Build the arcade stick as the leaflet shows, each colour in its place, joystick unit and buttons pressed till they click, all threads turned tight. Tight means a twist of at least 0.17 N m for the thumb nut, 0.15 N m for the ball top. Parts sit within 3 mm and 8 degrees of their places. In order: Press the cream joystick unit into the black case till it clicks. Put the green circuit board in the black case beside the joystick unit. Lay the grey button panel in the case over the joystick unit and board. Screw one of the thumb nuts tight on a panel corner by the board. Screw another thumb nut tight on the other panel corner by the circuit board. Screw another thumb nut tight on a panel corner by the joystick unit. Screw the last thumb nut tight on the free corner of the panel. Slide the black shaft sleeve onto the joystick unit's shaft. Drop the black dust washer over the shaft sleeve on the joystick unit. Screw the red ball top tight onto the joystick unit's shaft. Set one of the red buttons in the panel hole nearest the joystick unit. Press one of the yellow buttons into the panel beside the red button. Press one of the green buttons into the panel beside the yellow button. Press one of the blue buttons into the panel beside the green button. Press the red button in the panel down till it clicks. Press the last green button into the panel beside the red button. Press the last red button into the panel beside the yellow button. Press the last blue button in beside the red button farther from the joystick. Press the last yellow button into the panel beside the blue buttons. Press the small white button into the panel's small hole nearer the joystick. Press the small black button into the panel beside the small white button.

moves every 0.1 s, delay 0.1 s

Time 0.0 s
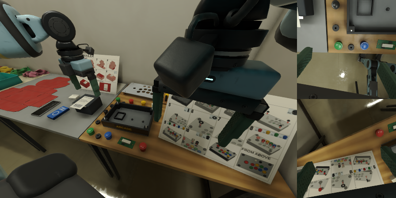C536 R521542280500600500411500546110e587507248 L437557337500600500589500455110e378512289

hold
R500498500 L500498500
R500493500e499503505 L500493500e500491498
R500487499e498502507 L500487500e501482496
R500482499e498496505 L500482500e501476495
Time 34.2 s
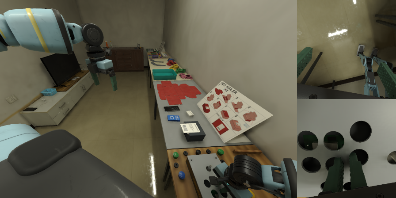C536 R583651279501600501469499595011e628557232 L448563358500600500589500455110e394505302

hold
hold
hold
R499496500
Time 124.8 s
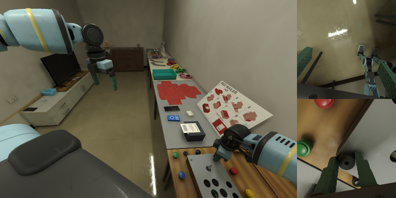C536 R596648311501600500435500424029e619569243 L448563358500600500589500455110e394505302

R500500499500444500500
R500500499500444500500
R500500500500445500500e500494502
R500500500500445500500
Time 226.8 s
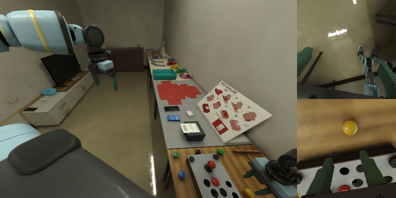C536 R612638279494600500509501400044e635569207 L448564358500600500589500455110e394505303

R524519495500499496500
R511517498501499497500
R503510500
R500503500500500499500
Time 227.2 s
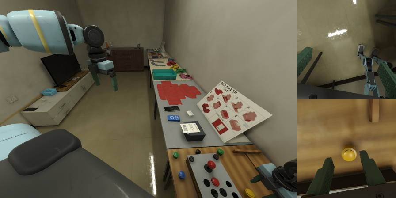C536 R623646277499600501510501400044e635571203 L448564358500600500589500455110e394505303

R500500500
hold
R499501500500500500495
R496506499
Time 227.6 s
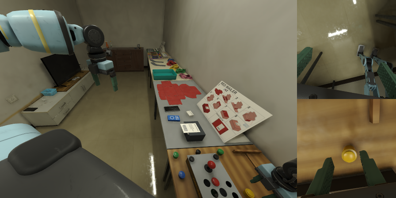C536 R623646277500600501510501400044e635571204 L448564358500600500589500455110e394505303

R493512498500500500490
R491517498
R491520498
R494518499
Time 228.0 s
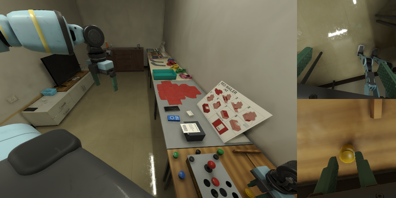C536 R620652276500600501510501400029e634573204 L448564358500600500589500455110e394505303

R498514500
R500507500
hold
R500503499499500500483
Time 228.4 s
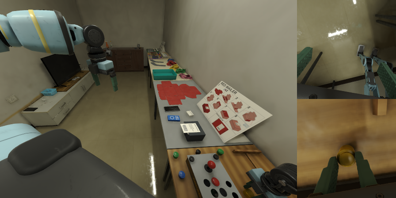C536 R619657276500600501510501400029e633576205 L448564358500600500589500455110e395505303

hold
hold
hold
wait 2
R500492500500499500500
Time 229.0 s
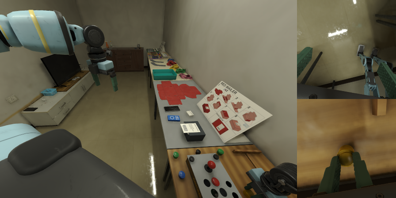C536 R619656276501600500510500400022e633576206 L448564358500600500589500455110e395505303

R500480500500498500500
R499464500501496500500
R495455499500494500500
R479459499499493500500e504484502
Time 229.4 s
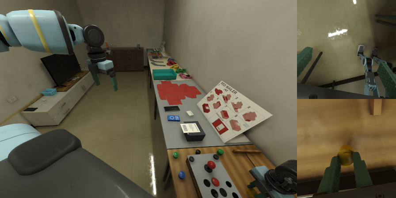C536 R619648276501600501513500401022e634572203 L448564358500600500589501455110e394505302

R462470499499493500500e502490509
R451484500499493500500e498500516
R447494500500494500500e495506521
R447502500500494500500
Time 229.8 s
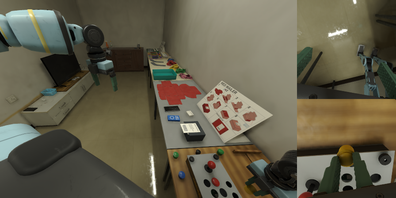C536 R604634275501600500523500403022e635568207 L448563358500600500589500455110e394505302

R453508499500494500500
R472514500500496501500
R491518500500498501500
R499513500
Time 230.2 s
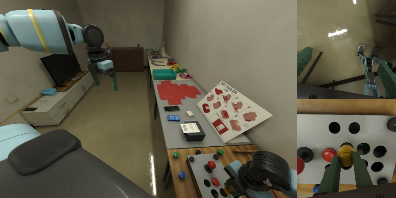C536 R586637275501600500531500405022e632573215 L448563358500600500589500455110e394505302

hold
hold
hold
R500504500498500505500
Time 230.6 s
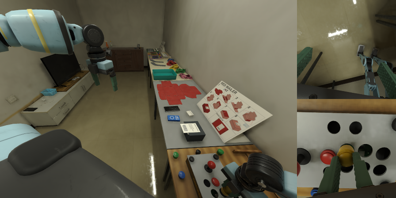C536 R585640276501600500532500405022e631575216 L448563358500600500589500455110e394505302

R501507500496500509500
R501508500497500507500
R500508500
R500505500
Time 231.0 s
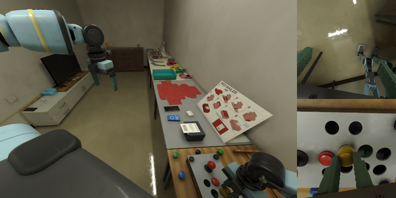C536 R585642275493600496532499405022e631575215 L448563358500600500589500455110e394505302

R500502500
hold
hold
R500507500
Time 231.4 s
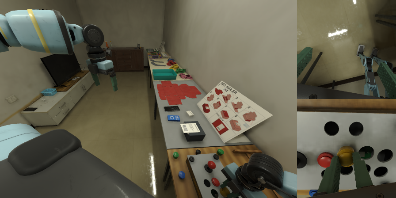C536 R585644275492600496532499405022e631576214 L448563358500600500589500455110e394505302

R500514500
R500516500
R501514500
R502517500
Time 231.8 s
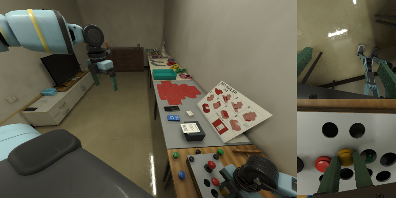C536 R585648276492600496532499405022e631578215 L448563358500600501589500455110e395505303

R502520500
R502515500
R502508500
R502501502500500500500 L502500502
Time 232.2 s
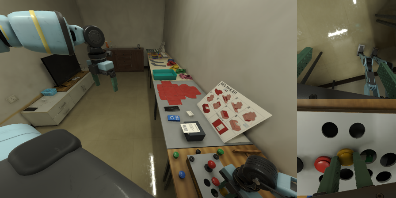C536 R586648276492600497532499405022e631578216 L448564358500600500589500455110e395505304

hold
hold
hold
hold
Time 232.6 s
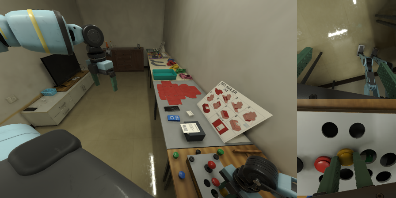C536 R585648275492600496532499405022e630578215 L448563358500600501589500455110e394505303

R503500502
R504499502500500501500
hold
hold
R504501503500500500510
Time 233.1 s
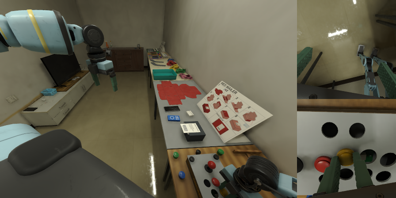C536 R585648275491600496532499405022e630578214 L448564358500600500589500455110e394505302

R504501503500500499508
R503494502
R503486505500500499503
R511487518501499499500
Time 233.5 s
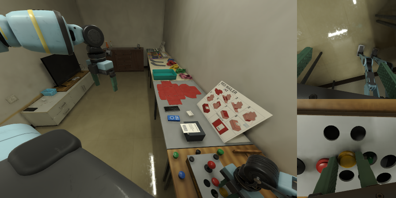C536 R586647276492600496532499405030e630578215 L448564358500600500589500455110e394505302

R520493531501499498500 L500500500
R525498540501499498500
R528499543501499498504
R528500543e489495528
